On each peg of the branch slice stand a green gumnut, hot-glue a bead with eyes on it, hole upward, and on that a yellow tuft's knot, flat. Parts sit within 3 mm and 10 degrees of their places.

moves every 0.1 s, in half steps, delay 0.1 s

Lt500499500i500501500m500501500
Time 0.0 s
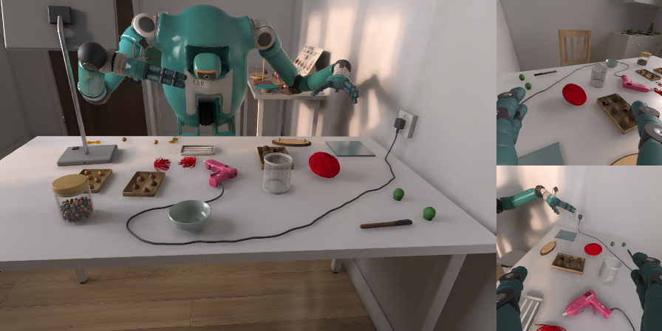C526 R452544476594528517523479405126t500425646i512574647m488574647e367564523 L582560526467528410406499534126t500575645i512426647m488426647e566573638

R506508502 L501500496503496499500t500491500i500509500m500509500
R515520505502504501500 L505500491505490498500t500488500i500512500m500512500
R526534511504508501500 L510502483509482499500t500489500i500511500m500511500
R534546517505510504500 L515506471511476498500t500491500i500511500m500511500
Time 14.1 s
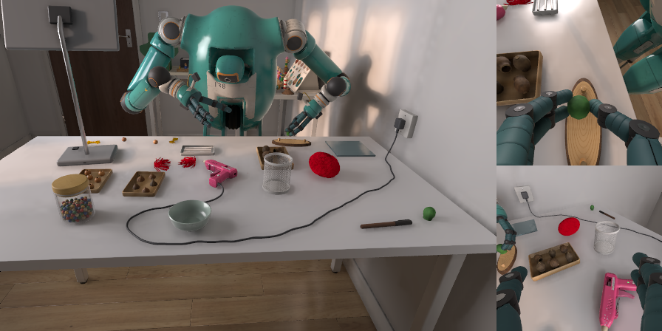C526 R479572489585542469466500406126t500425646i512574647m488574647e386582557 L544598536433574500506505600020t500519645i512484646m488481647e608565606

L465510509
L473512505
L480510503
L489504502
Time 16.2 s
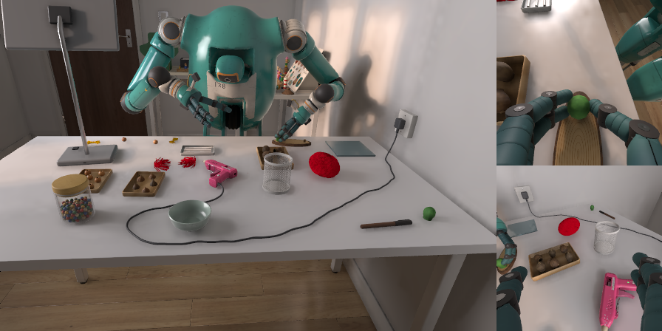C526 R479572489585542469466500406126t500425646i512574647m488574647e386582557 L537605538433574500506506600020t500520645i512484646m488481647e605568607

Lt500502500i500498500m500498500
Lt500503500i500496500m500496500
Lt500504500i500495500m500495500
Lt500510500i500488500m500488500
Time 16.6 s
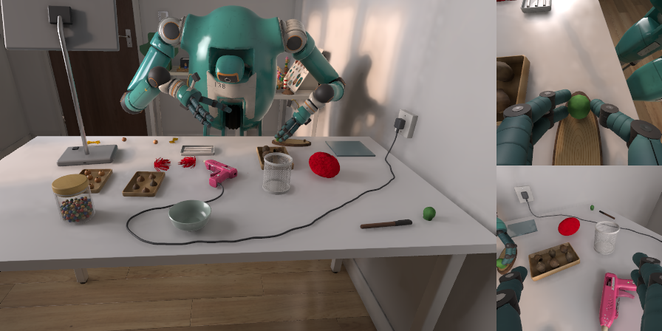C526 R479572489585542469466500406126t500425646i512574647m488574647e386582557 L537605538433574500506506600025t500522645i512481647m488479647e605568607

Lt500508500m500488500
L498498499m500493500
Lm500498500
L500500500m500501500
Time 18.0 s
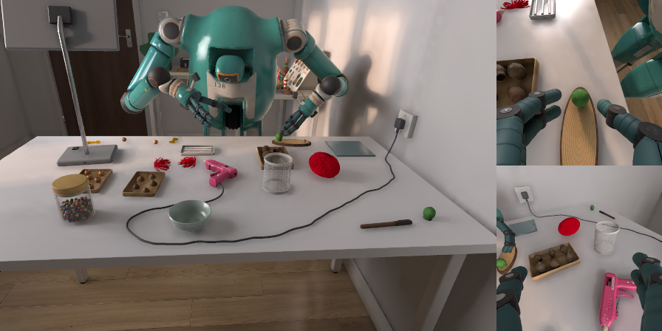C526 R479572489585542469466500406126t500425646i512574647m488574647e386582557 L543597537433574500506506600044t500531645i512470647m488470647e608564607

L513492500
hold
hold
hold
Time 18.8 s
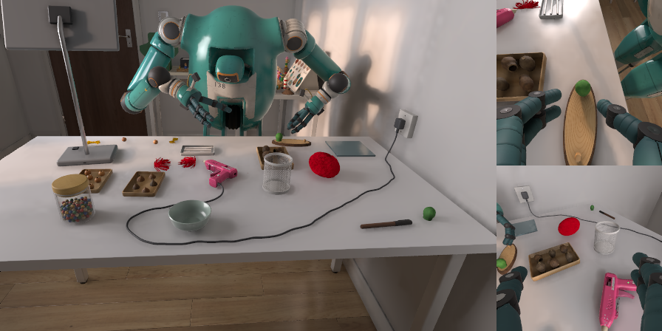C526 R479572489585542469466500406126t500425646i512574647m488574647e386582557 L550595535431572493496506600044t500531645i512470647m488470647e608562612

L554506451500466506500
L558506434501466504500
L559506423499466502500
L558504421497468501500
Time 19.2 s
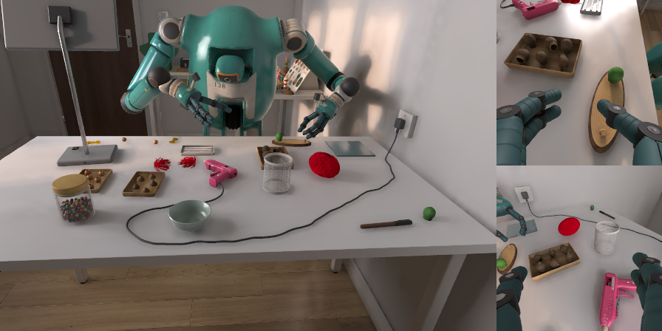C526 R479572489585542469466500406126t500425646i512574647m488574647e386582557 L561596524432570478473505596044t500531645i512470647m488470647e607564612

L559502419497470501500
L557504416500470500500
L556504416500470500500e502514452
L553504417500470500500e500514451
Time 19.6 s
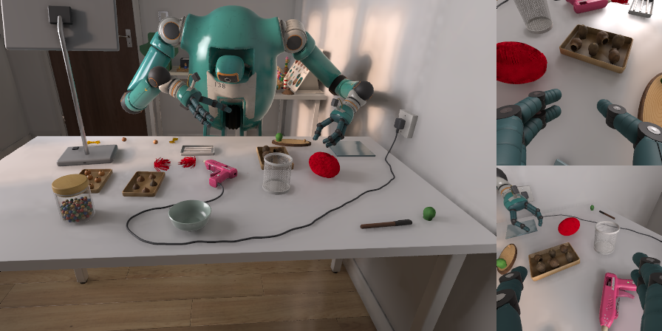C526 R479572489585542469466500406126t500425646i512574647m488574647e386582557 L573597506438569462452505588044t500531645i512470647m488470647e608566604

L553502417500470500500e501512449
L553502417499470497500
L553502417499470497500
L552502414501468498500
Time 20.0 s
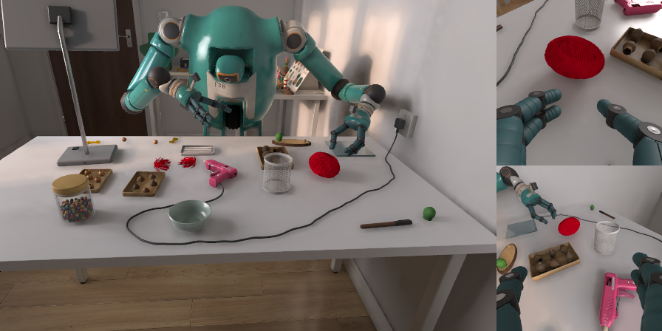C526 R479572489585542469466500406126t500425646i512574647m488574647e386582557 L587597485449569448432505573044t500531645i512470647m488470647e609569589

L550502414501468498500
L550500414501468498500e495504437
L550500414501468498500
L548502413501468498500
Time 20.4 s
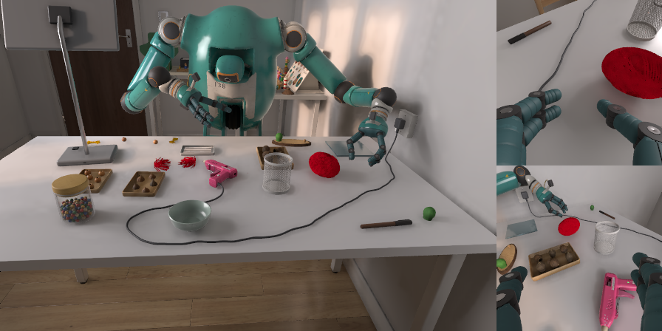C526 R479572489585542469466500406126t500425646i512574647m488574647e386582557 L597597468461569439418505557044t500531645i512470647m488470647e608569579

L548500413501466498500
L545500414503466499500
L543498416503466499500e479494427
L542498417503464497500
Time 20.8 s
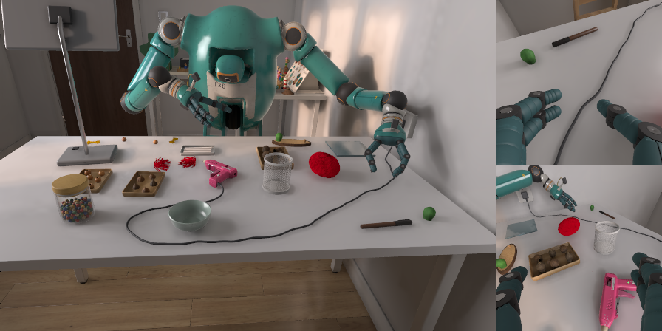C526 R479572489585542469466500406126t500425646i512574647m488574647e386582557 L608597449478570433407504535044t500531645i512470647m488470647e607567563

L536500422503464497500
L533498427503464497500
L528496434503464499500
L523496440504466499500
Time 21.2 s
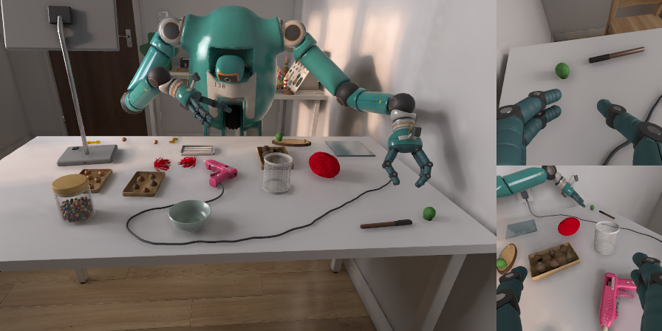C526 R479572489585542469466500406126t500425646i512574647m488574647e386582557 L617596430499572431400505506044t500531645i512470647m488470647e601563543

L516498455504472499500e471486445
L509498469503480499500e476492462
L505498487501488498500
L501498496
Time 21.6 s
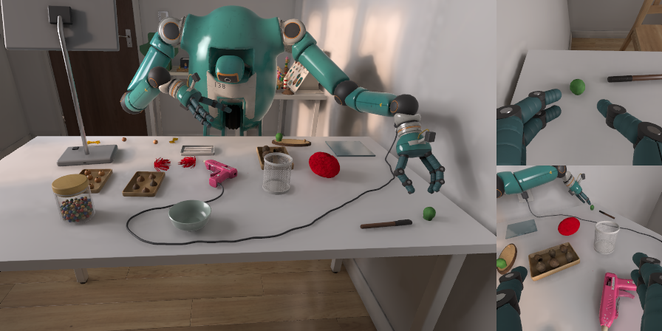C526 R479572489585542469466500406126t500425646i512574647m488574647e386582557 L620596423510574433401505490044t500531645i512470647m488470647e596560534

hold
hold
L501504492
L502510484502500501500
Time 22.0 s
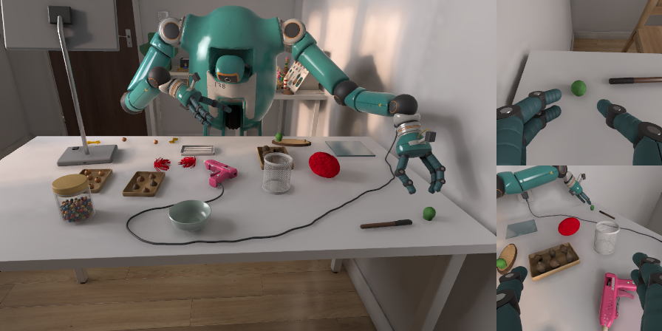C526 R479572489585542469466500406126t500425646i512574647m488574647e386582557 L620596423511574433401505490044t500531645i512470647m488470647e596560534

L501518473
L503526467
L505530468
L504532470
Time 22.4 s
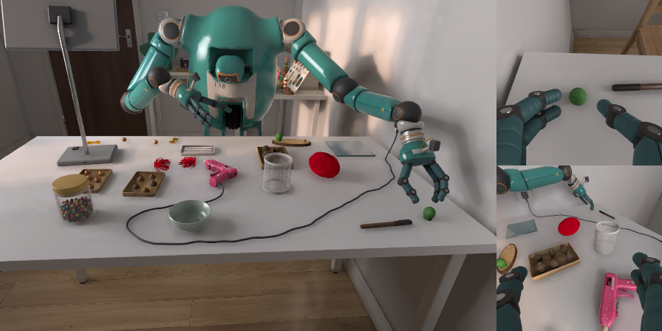C526 R479572489585542469466500406126t500425646i512574647m488574647e386582557 L621602416510574434401505490044t500531645i512470647m488470647e591555526

L502528475
L502518484
L503508492501500498500
L501504498
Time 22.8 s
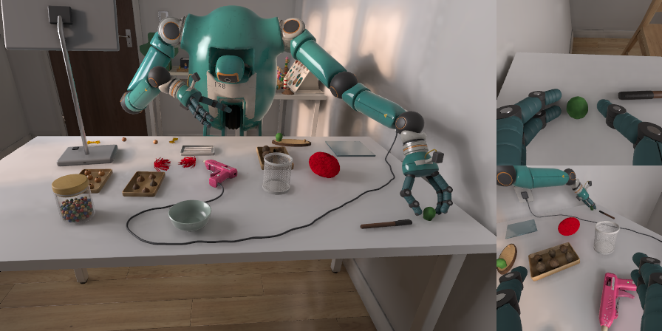C526 R479572489585542469466500406126t500425646i512574647m488574647e386582557 L622606412510574434401505490044t500531645i512470647m488470647e587551519

hold
hold
hold
L499504502
L499508502
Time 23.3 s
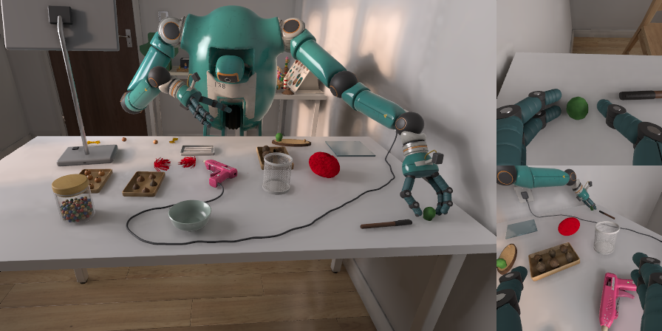C526 R479572489585542469466500406126t500425646i512574647m488574647e386582557 L622606412511574434401505490044t500531645i512470647m488470647e587550519

L500508500
L501508498
L500508500
L500500500
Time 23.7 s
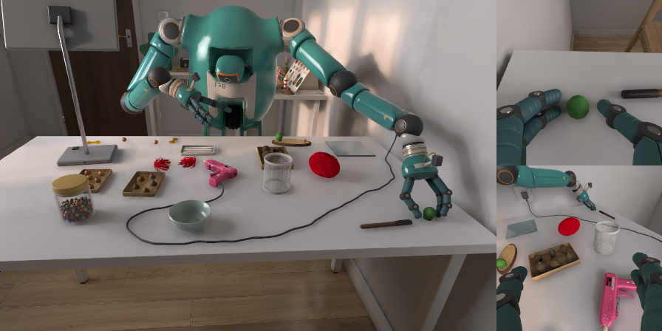C526 R479572489585542469466500406126t500425646i512574647m488574647e386582557 L622608412511574434401506490044t500531645i512470647m488470646e586549518

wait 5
Lt500499500i500502500m500502500
Lt500495500i500505500m500505500
hold
Lt500495500i500505500m500505500
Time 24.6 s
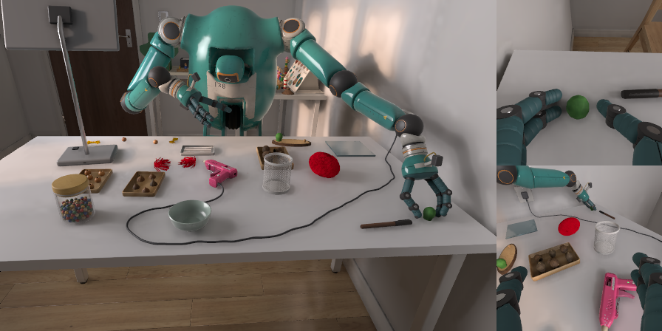C526 R479572489585542469466500406126t500425646i512574647m488574647e386582557 L622607412511574434401506490039t500529645i512473647m488472647e586549518

Lt500495500i500505500m500505500
Lt500495500i500505500m500505500
Lt500495500i500505500m500505500
Lt500495500i500505500m500505500
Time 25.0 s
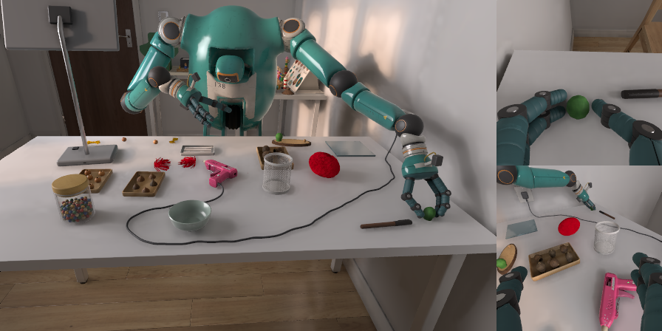C526 R479572489585542469466500406126t500425646i512574647m488574647e386582557 L622607412511574434401506490028t500523645i512478647m488477647e586549518

Lt500495500i500505500m500505500
Lt500496500i500505500m500505500
Lt500501500i500505500m500501500
Lt500497499i500502499m500502499
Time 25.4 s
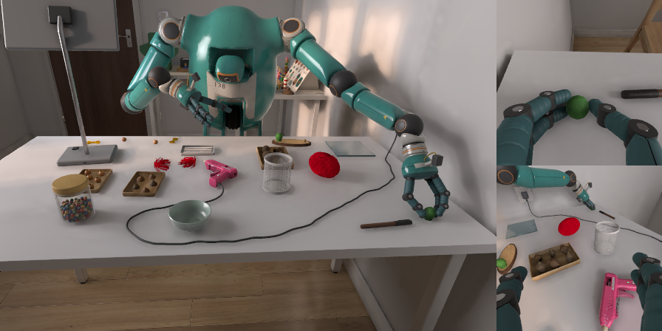C526 R479572489585542469466500406126t500425646i512574647m488574647e386582557 L622607412511574434401506490021t500519646i512482647m488479647e586549518

Lt500494497i500503498m500505498
Lt500490497i500505498m500507498
Lt500491497
L498496499
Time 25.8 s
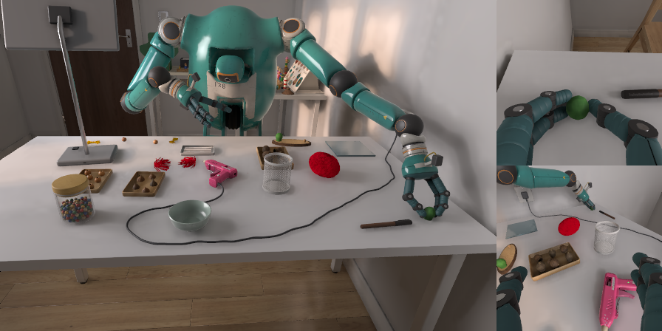C526 R479572489585542469466500406126t500425646i512574647m488574647e386582557 L622607412511574434401506490019t500518645i512483646m488480646e586549518

L498492499t500493498
L500480500t500495499i500504499m500505499
L502472501
L502466501t500495498
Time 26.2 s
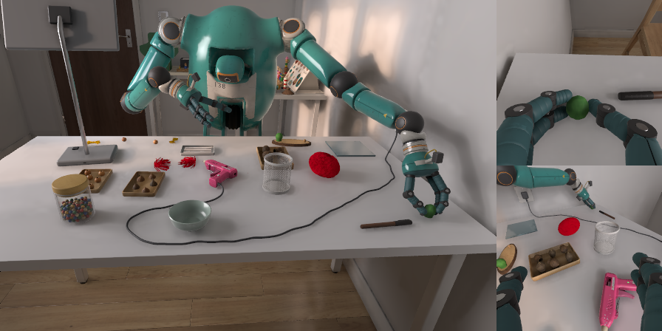C526 R479572489585542469466500406126t500425646i512574647m488574647e386582557 L621605412511574434401505490020t500518645i512483646m488480647e587550519

L500462500t500494498
L500466500
L500476500
L500488500
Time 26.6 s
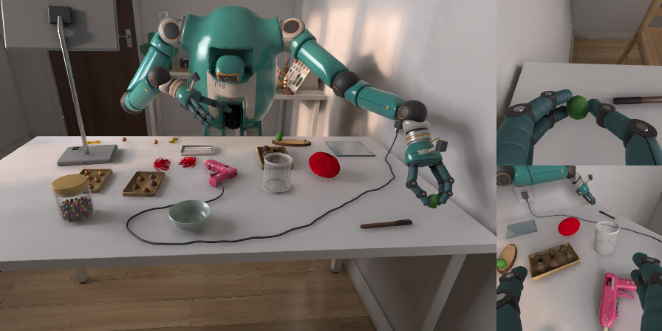C526 R479572489585542469466500406126t500425646i512574647m488574647e386582557 L621597412511574434401506490020t500518645i512483647m488480647e590550521

L502496501
hold
hold
L504480489500502500500
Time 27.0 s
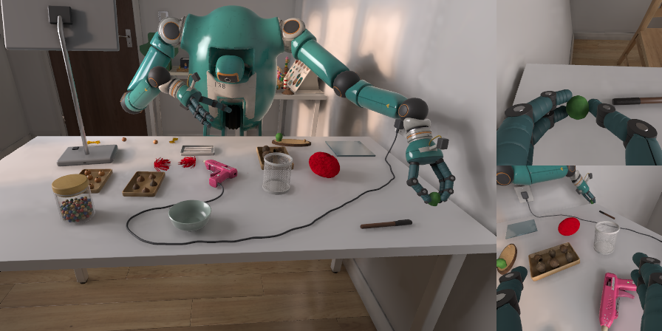C526 R479572489585542469466500406126t500425646i512574647m488574647e386582557 L622596412511574434401505490020t500518645i512483647m488480647e590550521

L509458480502504501500
L510444478504506501500
L509446482504506499500
L511442481504506499500
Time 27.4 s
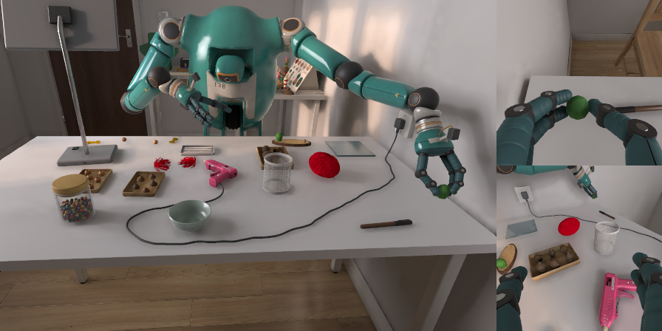C526 R479572489585542469466500406126t500425646i512574647m488574647e386582557 L624586408508576435400505494020t500518645i512483647m488480647e589538514

L510430489504510499500
L504410499504514499500
L504420512506514500500
L501436520504514501500
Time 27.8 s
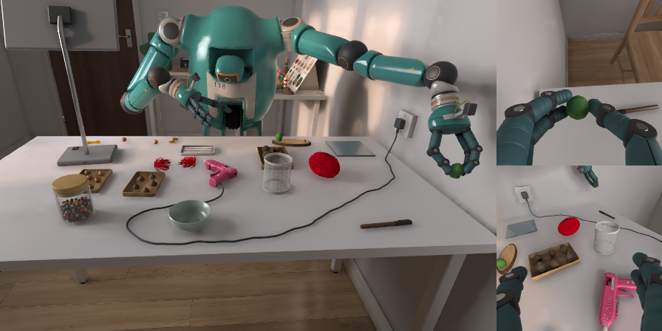C526 R479572489585542469466500406126t500425646i512574647m488574647e386582557 L625569408502578437400506503020t500518645i512483647m488480647e588523510

L497452527504512501500
L496456530503512499500e530532528
L490452545502516501500
L483450566504520501500
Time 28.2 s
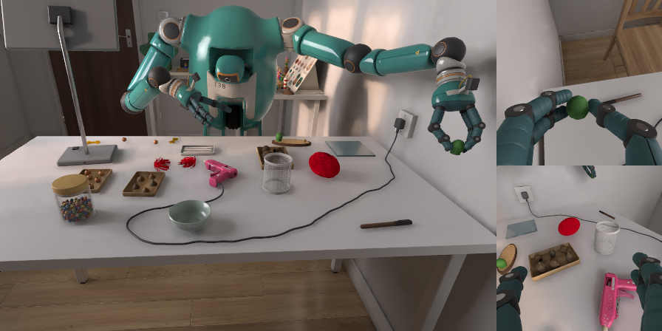C526 R479572489585542469466500406126t500425646i512574647m488574647e386582557 L623558415496579439401505514020t500518645i512483647m488480647e596530517

L479454584504522501500t500493497i500505498m500506498
L473464594502522501500t500492497
L471476598502522501500m500507498e545546571
L469484599502522501500e537542568
